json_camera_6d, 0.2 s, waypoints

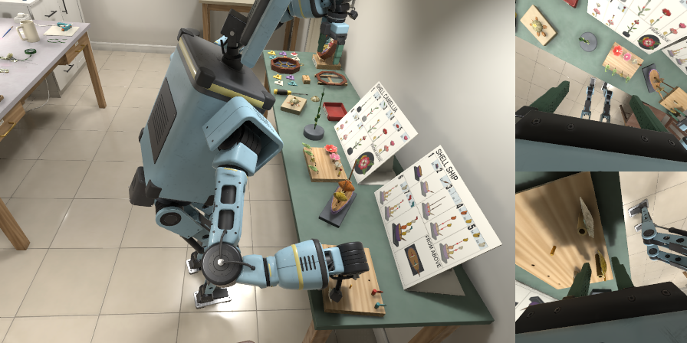R 215 293 960, -5 40 92, -100 -9 -2, 38. L 263 -438 1194, -8 74 66, 33 65 -69, 110. Base. Camera 890, 8 -74 -66
{"right": {"position": [0.215, 0.293, 0.960], "rotation": [-0.070, 0.914, -0.399, -0.996, -0.086, -0.021], "gripper": 0.038}, "left": {"position": [0.263, -0.438, 1.194], "rotation": [0.941, -0.166, 0.296, 0.331, 0.647, -0.687], "gripper": 0.110}, "base": [0.000, 0.000, 0.000]}

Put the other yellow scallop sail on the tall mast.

{"right": {"position": [0.214, 0.298, 0.964], "rotation": [-0.068, 0.915, -0.399, -0.996, -0.083, -0.022], "gripper": 0.038}, "left": {"position": [0.263, -0.438, 1.194], "rotation": [0.941, -0.166, 0.296, 0.331, 0.647, -0.687], "gripper": 0.110}, "base": [0.000, 0.000, 0.000]}
